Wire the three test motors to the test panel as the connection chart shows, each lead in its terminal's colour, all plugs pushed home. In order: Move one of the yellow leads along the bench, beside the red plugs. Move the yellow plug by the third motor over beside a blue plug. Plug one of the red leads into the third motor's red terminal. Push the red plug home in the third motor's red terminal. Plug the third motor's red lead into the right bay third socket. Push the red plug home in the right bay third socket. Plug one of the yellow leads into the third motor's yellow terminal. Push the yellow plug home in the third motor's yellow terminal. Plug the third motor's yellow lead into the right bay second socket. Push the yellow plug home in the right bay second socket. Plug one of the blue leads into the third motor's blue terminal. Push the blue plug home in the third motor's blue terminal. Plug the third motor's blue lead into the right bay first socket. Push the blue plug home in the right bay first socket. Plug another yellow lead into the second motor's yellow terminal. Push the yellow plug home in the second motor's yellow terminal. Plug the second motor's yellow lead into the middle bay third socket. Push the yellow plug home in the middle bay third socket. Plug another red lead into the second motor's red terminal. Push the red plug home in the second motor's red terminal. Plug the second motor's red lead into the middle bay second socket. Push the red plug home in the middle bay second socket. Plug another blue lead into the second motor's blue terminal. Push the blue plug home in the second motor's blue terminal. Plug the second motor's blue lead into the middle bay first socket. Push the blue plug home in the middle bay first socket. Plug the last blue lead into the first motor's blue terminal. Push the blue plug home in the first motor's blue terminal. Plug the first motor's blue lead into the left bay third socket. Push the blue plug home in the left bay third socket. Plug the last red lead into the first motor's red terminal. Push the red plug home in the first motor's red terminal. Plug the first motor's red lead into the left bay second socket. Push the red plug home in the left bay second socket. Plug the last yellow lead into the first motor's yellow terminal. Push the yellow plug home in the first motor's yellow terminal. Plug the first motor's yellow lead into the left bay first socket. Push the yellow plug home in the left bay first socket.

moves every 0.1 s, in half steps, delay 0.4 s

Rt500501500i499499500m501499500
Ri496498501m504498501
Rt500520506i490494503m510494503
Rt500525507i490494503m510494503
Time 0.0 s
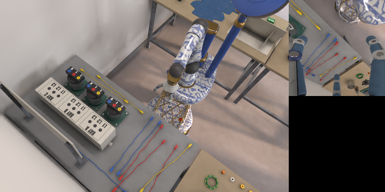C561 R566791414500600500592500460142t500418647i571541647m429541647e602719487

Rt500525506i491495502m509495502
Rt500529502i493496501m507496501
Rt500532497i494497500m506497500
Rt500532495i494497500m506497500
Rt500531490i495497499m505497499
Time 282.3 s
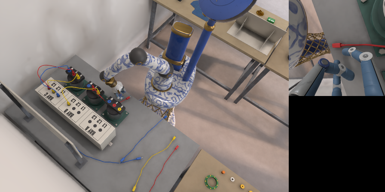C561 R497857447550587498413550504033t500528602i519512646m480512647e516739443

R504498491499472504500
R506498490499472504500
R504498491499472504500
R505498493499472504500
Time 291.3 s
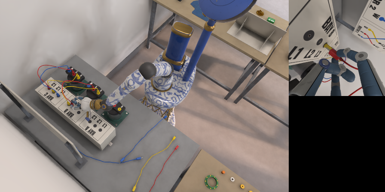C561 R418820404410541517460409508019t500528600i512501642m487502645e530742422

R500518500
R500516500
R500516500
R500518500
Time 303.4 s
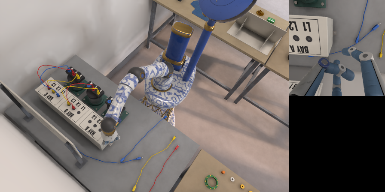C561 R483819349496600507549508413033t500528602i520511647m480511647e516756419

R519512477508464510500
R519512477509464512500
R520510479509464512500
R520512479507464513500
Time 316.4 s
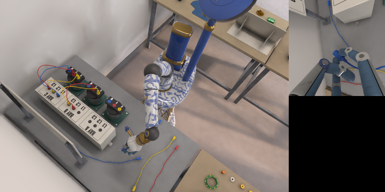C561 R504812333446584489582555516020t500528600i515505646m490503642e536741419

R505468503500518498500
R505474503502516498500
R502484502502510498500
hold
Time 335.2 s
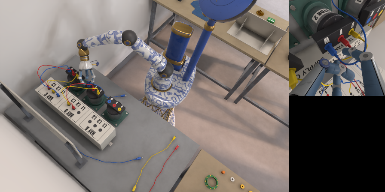C561 R435823447513568428513427433034t500529602i520512646m480511647e502749485

R494436555517504502500
R510452545523512503500
R526476535525520503500
R538498522525526503500
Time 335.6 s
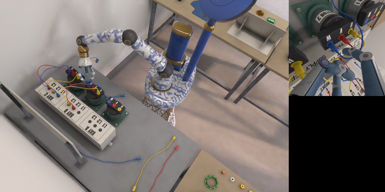C561 R434818453513569429512428432034t500529602i520512646m480511647e502749486

R542510515525530501500
R543518509527530500500
R542520503526530498500
R541520499524530497500
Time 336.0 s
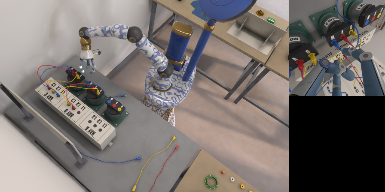C561 R438810463503581442504442419034t500529602i520512646m480511647e513737483

R540520495523530495500
R539520489523530495500
R538522485525530492500
R539522483524530490500
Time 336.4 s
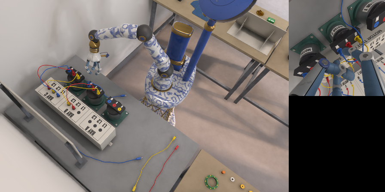C561 R447815464492590457484457411034t500529602i520512646m480511647e526728477

R537524481523530491500
R536524478520532489500
R536524476522532487500
R536524476522532487500
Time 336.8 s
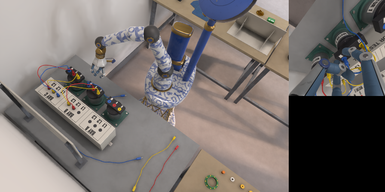C561 R455820462490596475462473411034t500529602i520512646m480511647e534724471

R536526476519530485500
R534526478517530484500
R534526478517532484500
R534526480516532482500
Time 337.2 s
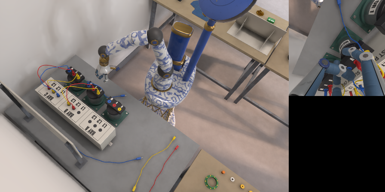C561 R463825458494600492441490420034t500529602i520512646m480511647e537723466

R535528482515532482500
R533528484514532480500
R534528486512532481500
R534528488510530479500
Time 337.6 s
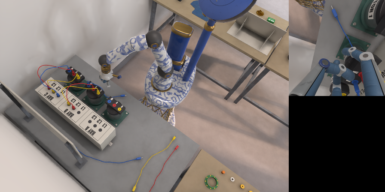C561 R469830454504600504426505433034t500529602i520512646m480511647e536724462

R535530492510530479500
R534532495510532479500
R534536496508530480500
R534550496504526481500
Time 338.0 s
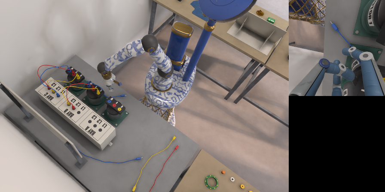C561 R478837451521597511414524455034t500529602i520512646m480511647e529727456

R533562499503520485500
R525562501502512491500
R515552503
R507530503
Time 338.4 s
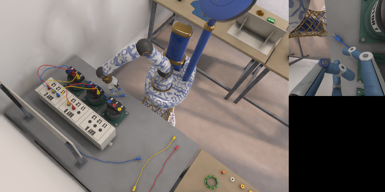C561 R486845450537592510411539476034t500529602i520512646m480511647e522732452

hold
R502500500
R500500500
R500502500
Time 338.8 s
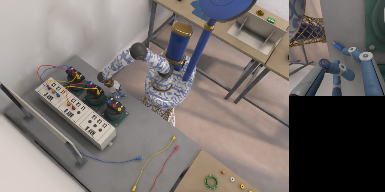C561 R490856450542590509412543481034t500529602i520512646m480511647e516737450

R504514499
R510528500
R513532501
R513530501
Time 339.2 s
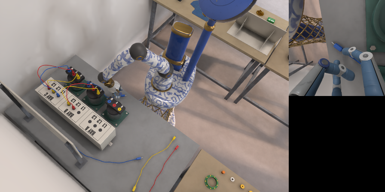C561 R490856450541591509411542481034t500529602i520512646m480511647e516737450

R511528502
R509522502
R504512501498500502500
R502504500
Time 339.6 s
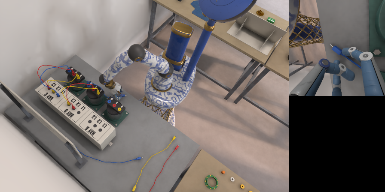C561 R492862450542591509411543481034t500529602i520512646m480511647e514739449

hold
Ri500501501m501502500
Ri493497501m508497501
Ri490495498m511495498
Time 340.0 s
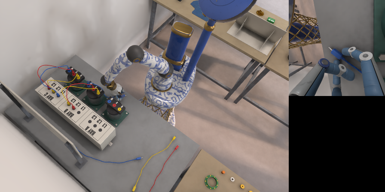C561 R493865450541591509411542481033t500529602i520511646m480511646e512740449

Rm509496498
Rm506497498
Ri495499499m506499499
hold
hold
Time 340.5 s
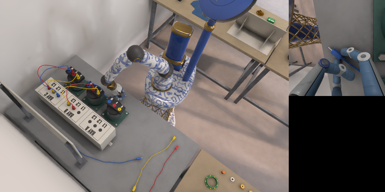C561 R493866450541591508411541481024t500529602i514508646m486508646e512740449

Rm505499498
hold
hold
Ri485492491m515492491
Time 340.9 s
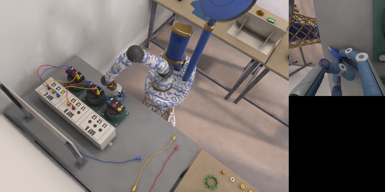C561 R493866450541591509411542481023t500529602i514507647m487507647e512740449

hold
Ri485494492m515494492
Ri486499494m514499494
hold
hold
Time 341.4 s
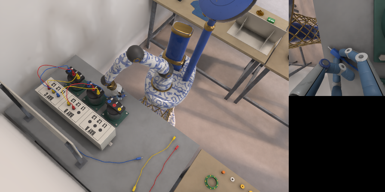C561 R493866450541591509411541481021t500529602i513504646m488504646e512740449

Rt500499498
hold
hold
hold
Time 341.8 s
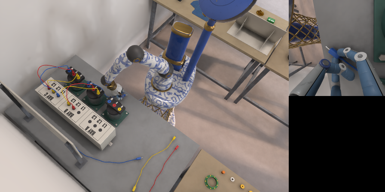C561 R493866450541591509411542481020t500529602i513503645m488502645e512740449

hold
R496474499500500502500
R489448498499502504500
R481426498496504511500
R471418498496508517500
R461408499497512523500
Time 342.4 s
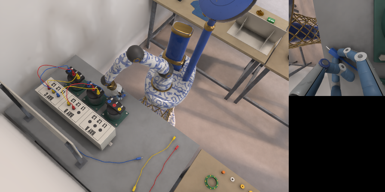C561 R493865450541591509411542481019t500528600i513503645m488502646e512740449

R454402498498518527500
R452400496496520530500
R450400495497518531500
R450402497499518531500
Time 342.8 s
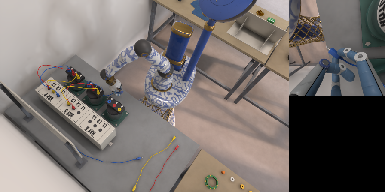C561 R488850450531595505407532484019t500528600i513503645m488502646e522732453

R450402497501518531500
R450402497501520531500
R450402495503518530500
R452402494503518530500
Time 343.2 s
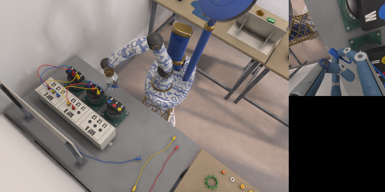C561 R476826449507600500400507498019t500528600i513503645m488502646e540722460

R450402495505518532500
R450402495505518532500
R450402495507520531500
R452402494507520531500
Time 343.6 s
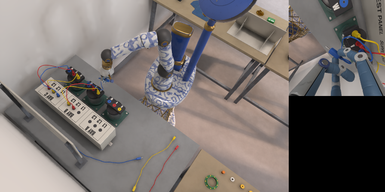C561 R466808448488599501401488510019t500528600i513503645m488502646e548720463

R449404493509518531500
R449408491511518530500
R448416489511520530500
R451430482513522530500
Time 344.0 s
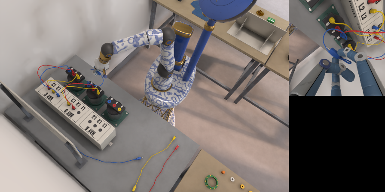C561 R455787447467594508409466523019t500528600i513503645m488502646e553719465

R452450476515524529500
R454476467515524529500
R456504461514526528500
R462536451515528523500
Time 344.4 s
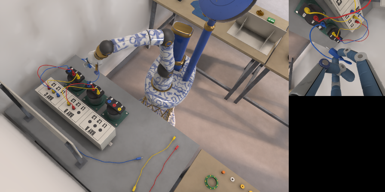C561 R444767446450584520422446532019t500528600i513503645m488502646e552719463

R466564442515528521500
R471582437515524519500
R477588433514520517500
R482590430513514513500
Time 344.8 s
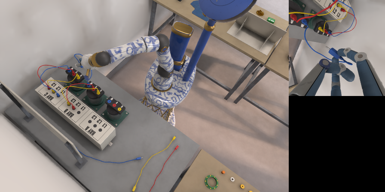C561 R434765438441569541443428540019t500528600i513503645m488502646e542723451

R486588429511510512500
R490586428511504512500
R492584426510498510500
R495584421508492510500
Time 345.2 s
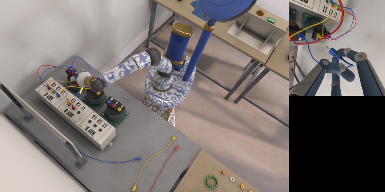C561 R428782425441557557459418540019t500528600i513503645m488502646e532733433

R497582423508490508500
R499580431508490508500
R499576441506492509500
R499568461507494511500e492552465
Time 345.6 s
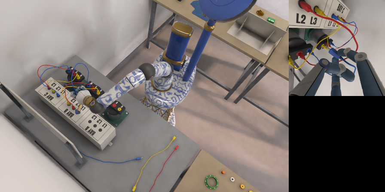C561 R426800409437548561465412534019t500528600i513503645m488502646e528747418

R500554484508496508500
R500530498505498505500
R500510500
hold
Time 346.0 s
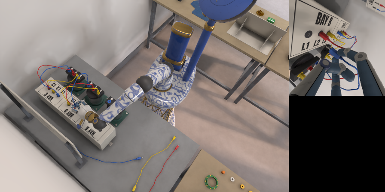C561 R426816397431540560470409527019t500528600i513503645m488502646e526760408

hold
hold
hold
hold
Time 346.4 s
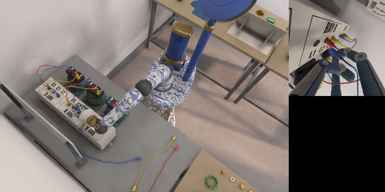C561 R426820396430537561472407524019t500528600i513503645m488502646e525762407

hold
R508514498498500498500
R516526497497500497500
R514526497497500497500
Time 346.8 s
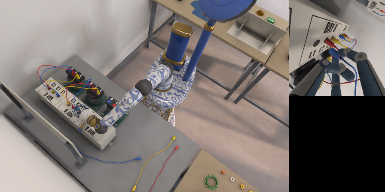C561 R426820396430537561472407524019t500528600i513503645m488502646e525762407

R505520497
R500518500
R500518500
R500516500
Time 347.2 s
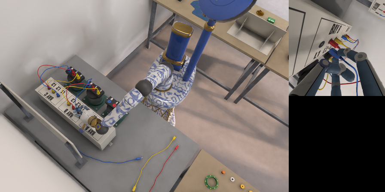C561 R428823396430539560470408525019t500528600i513503645m488502646e526762406

R500516500
hold
R500504500
R500500500
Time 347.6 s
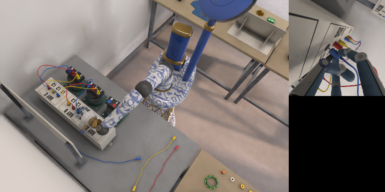C561 R428827396431540560470408526020t500528600i513504646m488504646e526764406

hold
hold
Ri507504499m493504499
hold
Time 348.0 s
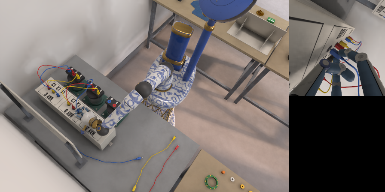C561 R428828396430540560470408526020t500528600i513505646m488505646e526765405

Rt500500501i507504499m493504499
Ri508505500m492505500
Rt500500502i503503501m496503501
Ri500502502m499502502
hold
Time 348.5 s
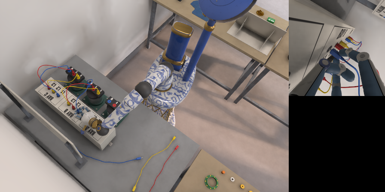C561 R428828396431540560470408526025t500528600i516507645m485507645e526765405

R500500500
hold
hold
R500496502497500495500
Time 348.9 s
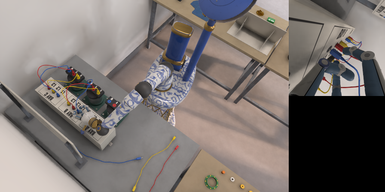C561 R428828396431540560470408526035t500528602i522511646m479511646e525765405

R498494502491500488500
R498492502487500487500
R498492502486500485500
R498490500486500485500
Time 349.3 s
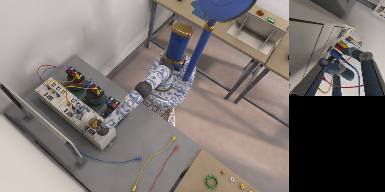C561 R428829396431540560469408526033t500528603i520511647m480511647e525765405

R498490502486500485500
R498492502486500485500
R498492502486500485500
R498492500489500486500
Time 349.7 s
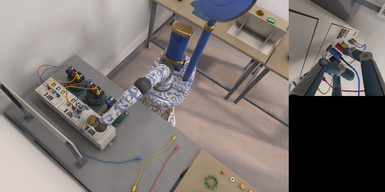C561 R428827396436552556460415534033t500528602i520511647m480511647e524760409

R498494502491500488500
R498496502494500493500
hold
hold
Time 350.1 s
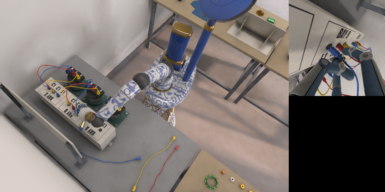C561 R428826396442565550451424542033t500528602i520511647m480511647e521756415

hold
R500500500i492496500m508496500
Ri485492493m515492493
Ri485492493m515492493
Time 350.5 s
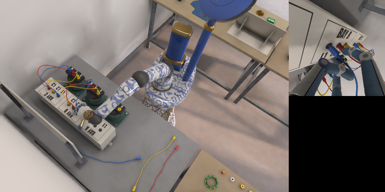C561 R428825396444568548448427544033t500528602i520511647m480511647e520755416

Ri486492491m515492491
Ri486492490m514493490
hold
Ri486494491m514495491
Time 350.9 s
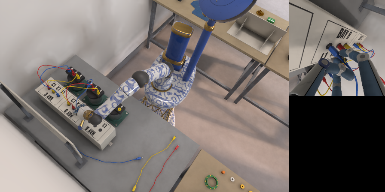C561 R428825396444568548448427544017t500528602i510506643m490505643e520755416

Rt500500498
Rt500500497
hold
hold
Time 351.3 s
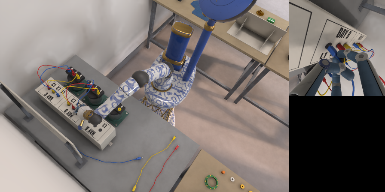C561 R428825396444568548449426544016t500528603i510503642m491503642e520755416

hold
R498508500
R497514503
R498524502
R502532500
R502532500t500500502
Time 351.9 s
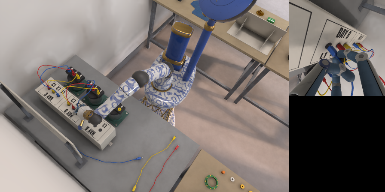C561 R428825396444568548449426544016t500528600i510503642m491503642e520755416

R502524502t500499500
R502524498499500496500t500500499
R499522494
R497512497
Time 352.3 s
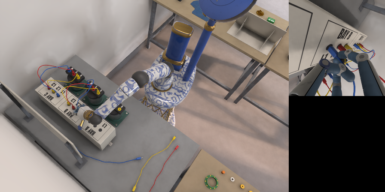C561 R427828397444567548449426544017t500528600i510507642m492506642e520756416

R498500500
R497492503
R499488504
R500490502
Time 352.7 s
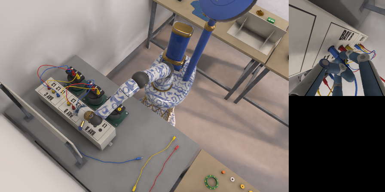C561 R428828396444568548449426544019t500528599i510509642m492509642e520756416

Rt500501503i486496492
Rm513498493
Rt500499500i485498492
Rt500499498
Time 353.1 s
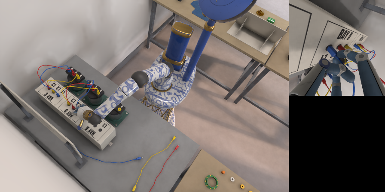C561 R427827397445568548448427544015t500528599i510503642m492502641e520755416

Rm513498492
Ri504503500m494504501
Ri507504499m493504499
Rt500500501
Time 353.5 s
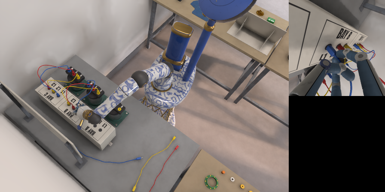C561 R427826397445568548448427544015t500528601i510501642m492501641e520755417

Rt500500502i507504499m493504499
Rt500501502i509507503m491507503
Rt500501502i505506505m494506505
Ri500503504m498503504
Rt500500498i499502503m500501503
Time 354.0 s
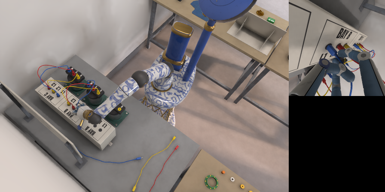C561 R427826397445568548448427544022t500528599i515504641m487504641e520755417

Rt500499498m501501502
Rt500499498
Ri500500501
hold
